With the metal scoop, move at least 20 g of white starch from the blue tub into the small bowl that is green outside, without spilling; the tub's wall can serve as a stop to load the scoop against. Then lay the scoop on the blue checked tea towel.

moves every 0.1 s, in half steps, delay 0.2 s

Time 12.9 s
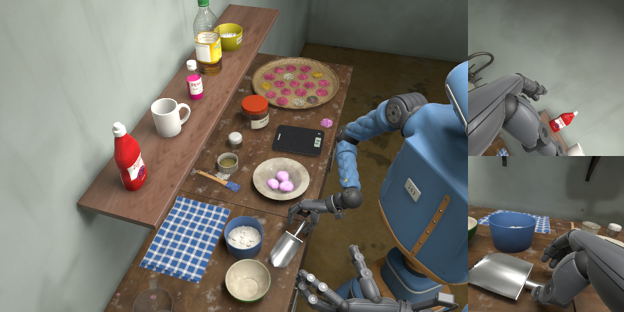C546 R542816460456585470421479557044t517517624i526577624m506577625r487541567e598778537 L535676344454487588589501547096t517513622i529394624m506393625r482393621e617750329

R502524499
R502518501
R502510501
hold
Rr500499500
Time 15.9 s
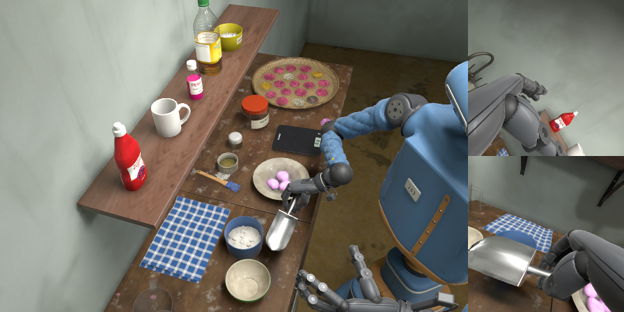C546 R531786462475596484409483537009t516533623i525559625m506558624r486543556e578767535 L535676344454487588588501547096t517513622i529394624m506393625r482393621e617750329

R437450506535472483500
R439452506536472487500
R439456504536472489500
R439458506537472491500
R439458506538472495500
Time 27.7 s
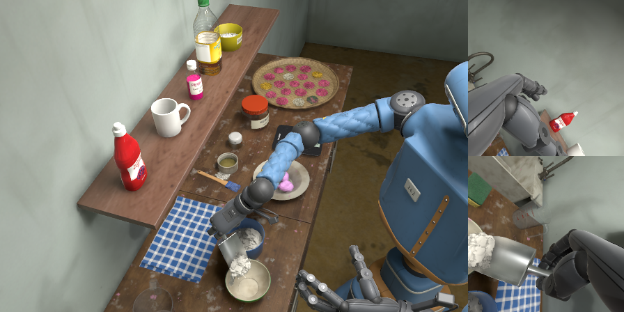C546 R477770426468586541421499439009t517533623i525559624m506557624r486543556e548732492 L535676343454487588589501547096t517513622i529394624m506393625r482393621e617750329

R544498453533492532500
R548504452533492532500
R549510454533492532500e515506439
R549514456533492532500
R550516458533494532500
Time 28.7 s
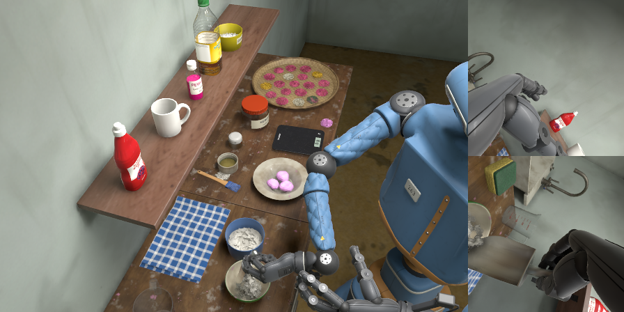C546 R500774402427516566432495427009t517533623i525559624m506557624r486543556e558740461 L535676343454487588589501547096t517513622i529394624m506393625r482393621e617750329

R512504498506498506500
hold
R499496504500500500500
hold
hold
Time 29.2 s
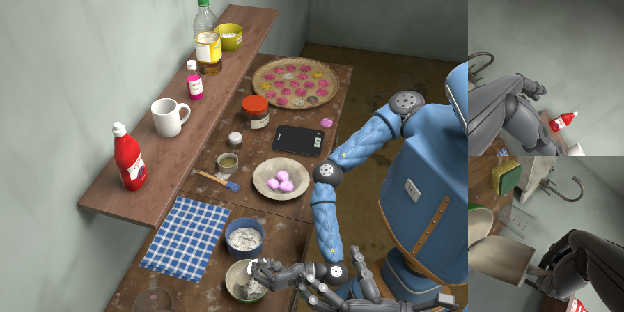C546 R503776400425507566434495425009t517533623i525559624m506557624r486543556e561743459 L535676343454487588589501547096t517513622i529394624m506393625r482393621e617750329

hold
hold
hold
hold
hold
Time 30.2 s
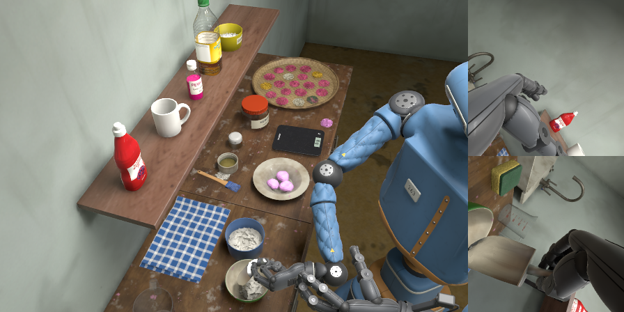C546 R503774400426508567433496426009t517533623i525559624m506557624r486543556e561743459 L535676343454487588589501547096t517513622i529394624m506393625r482393621e617750329

R470432547476524476500t503526489i499484493m500490495
R459444558469528472500
R456468563466526471500
R455482566465526473500t504527489m500489495
R456488568461528476500
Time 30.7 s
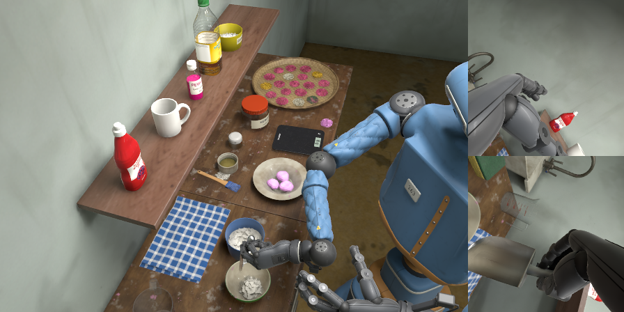C546 R495762412446539575418498442009t516533623i525559624m506558624r486543556e555738467 L535676343454487588589501547096t517513622i529394624m506393625r482393621e617750329

R456494570460528479500i499484493
R454500570459526481500
R454506570458526486500
R455512572457526488500
R456518574457526490500
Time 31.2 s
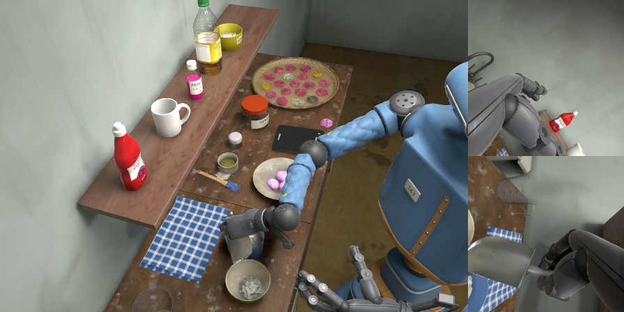C546 R483763430476574562406498466009t515533623i525559624m506558624r486543556e551738479 L535676343454487588589501547096t517513622i529394624m506393625r482393621e617750329

R456522574456526492500
R457528572455528495500
R459532571455528497500
R461536570456526501500
R461540572456526505500t505526490i499485494
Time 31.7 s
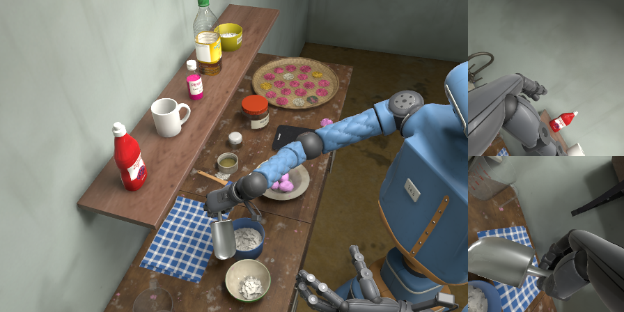C546 R471771448494596529400496493009t515533623i525559624m506558624r486543556e551743493 L535676343454487588589501547096t517513622i529394624m506393625r482393621e617750329

R461542572456528507500
R463544570457528509500
R464548567457528511500
R467554564458526513500
R470570559459526517500
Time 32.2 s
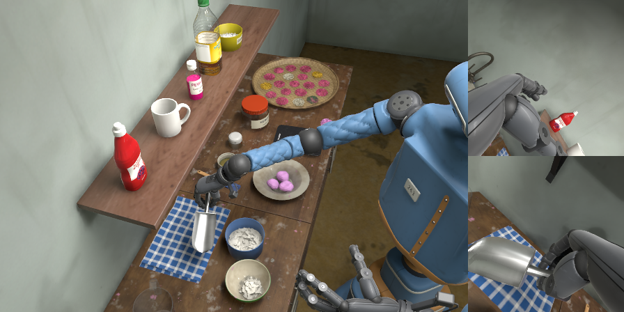C546 R460784466491599490403493522009t516533623i525559624m506558624r486543556e555752506 L535676344454487588589501547096t517513622i529394624m506393625r482393621e617750329

R474586554463526517500
R484598536472520513500e520530496
R493600517482514510500e511520480
R500586506492506507500t505525490m500490495
R504566499
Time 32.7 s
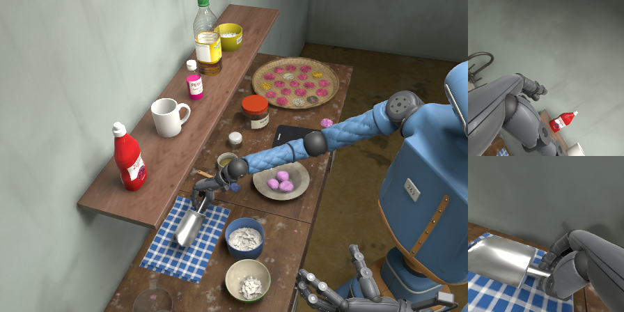C546 R452808477475590464410492543009t516533623i525559624m506558624r486543556e562761509 L535676344454487588588501547096t517513622i529394624m506393625r482393621e617750329

R503544497501500502500
R503528497
R504516501
R504506499
hold
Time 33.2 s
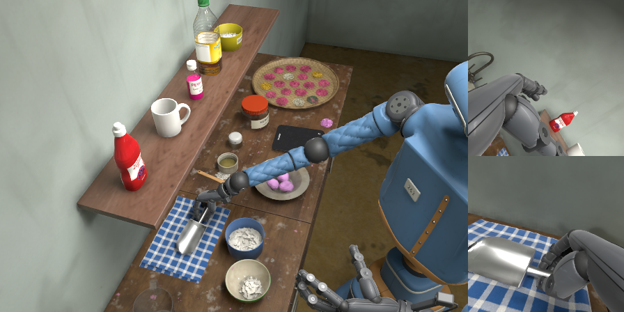C546 R452821477473589464411491544009t516533623i525559624m506558624r486543556e561762504 L535676344454487588589501547096t517513622i529394624m506393625r482393621e617750329

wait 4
R504494501
hold
hold
Rt504520493i499489496m500492496
Rt501507498i500496499m500497499
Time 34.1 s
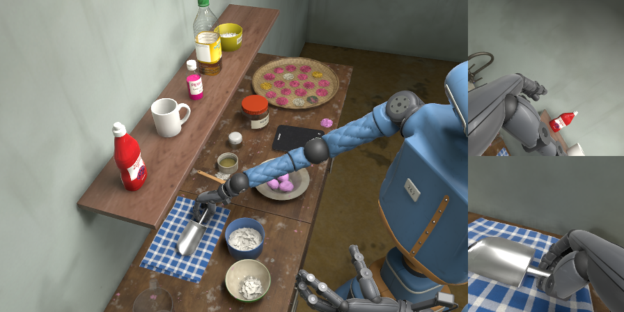C546 R452821477473589464411491544009t516533623i525559624m506558624r486543556e561762503 L535676344454487588589501547096t517513622i529394624m506393625r482393621e617750329

Rt500499500i500501500m500501500
Rt500499500i500501500m500501500
Rt500499500i500502500m500502500
Rt500499500i500502500m500502500
Rt500495500i501505500m500507500r500499502
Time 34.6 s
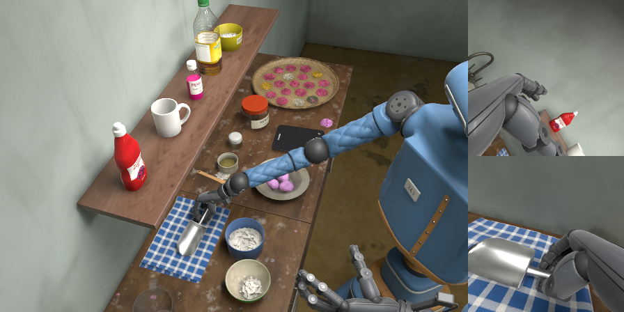C546 R452821477473589464411491544014t516530623i525561625m506560625r486543556e561762503 L535676344454487588589501547096t517513622i529394624m506393625r482393621e617750329

Rt501490500i501511500m500513499r500499505
Rt501488500i501512500m500514500r500499505
Rt501492500i501509500m500509500r500499505
Rr500499505
Rr500499505
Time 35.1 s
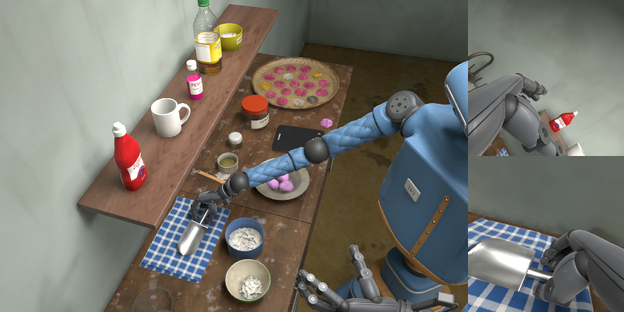C546 R452821477473589464411491544039t516519623i526574625m506575625r487541562e561762503 L535676344454487588589501547096t517513622i529394624m506393625r482393621e617750329

hold
hold
hold
R504490501
R506478500
R511460501
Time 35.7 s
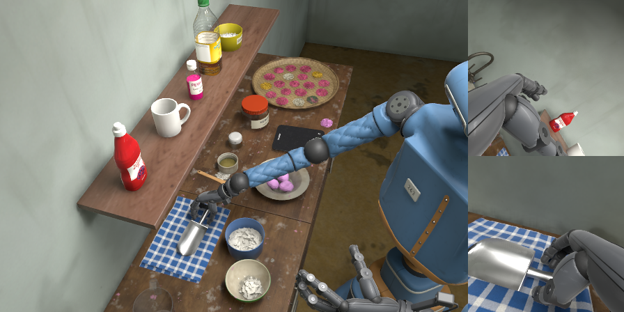C546 R452820477473589464411491544042t517517623i526575625m506576625r487540567e561762504 L535676344454487588589501547096t517513622i529394624m506393625r482393621e617750329

R516442504
R530424508
R547416509
R559412509
R564412510e523498562
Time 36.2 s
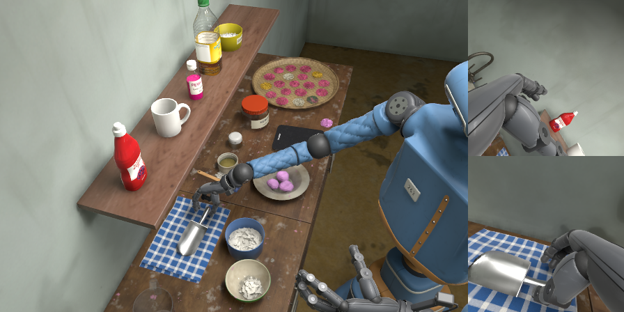C546 R460802479473589464411490544042t517517623i526575625m506576625r487540567e567766516 L535676344454487588589501546096t517513622i529394624m506393625r482393621e617750329

R553428509499500498500
R535450506
R517474501
R507488502
hold
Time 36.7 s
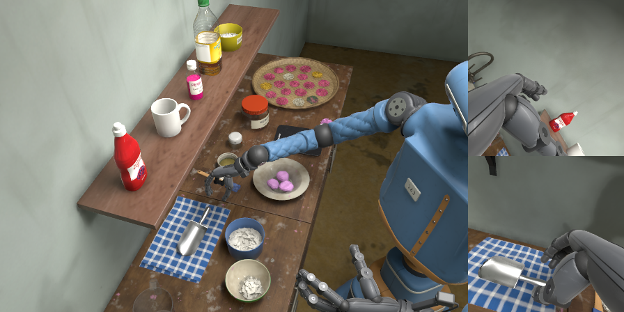C546 R470789480473589464411491544042t517517623i526575625m506576625r487540567e571765527 L535676344454487588589501546096t517513622i529394624m506393625r482393621e617750329

hold
hold
R502498499
hold
hold
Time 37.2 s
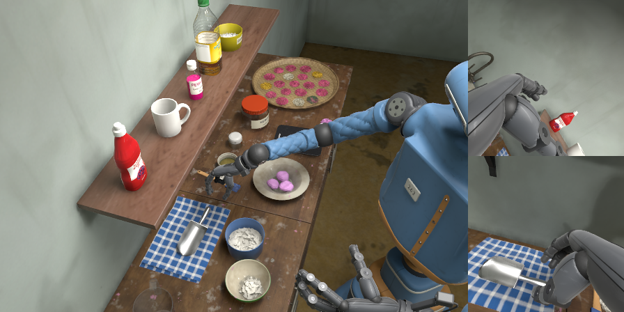C546 R470789480473589464411491544042t517517623i526575625m506576625r487540567e571765527 L535676344454487588589501546096t517513622i529394624m506393625r482393621e617750329

hold
hold
hold
hold
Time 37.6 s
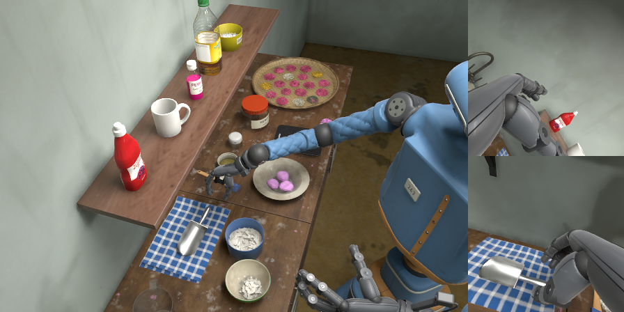C546 R470789480473589464411491544042t517517623i526575625m506576625r487540567e571765527 L535676344454487588589501547096t517513622i529394624m506393625r482393621e617750329

hold
hold
hold
hold
hold
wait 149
done
